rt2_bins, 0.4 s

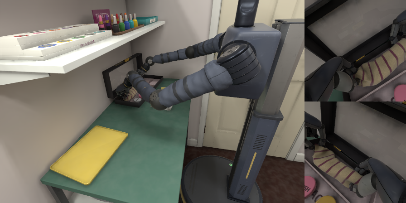R 689 -236 494, -3 28 -96, 97 23 4, 13, tips 15 30 124, 24 60 125, 6 57 125, -10 41 63, -21 40 57. L 693 -61 496, 5 -18 -98, -99 10 -7, 0, tips 15 -42 123, 24 -54 125, 6 -53 124, -10 -43 56, -22 -42 51. Base. Camera 141 797 1021, 33 -80 -50, -94 -35 -6

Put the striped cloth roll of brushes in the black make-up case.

0 129 128 127 128 128 128 224 128 128 128 128 128 128 128 128 128 128 128 128 128 128 128 128 128 125 128 128 128 255 128 128 128 128 128 128 128 128 128 128 128 128 128 128 128 128 128 128
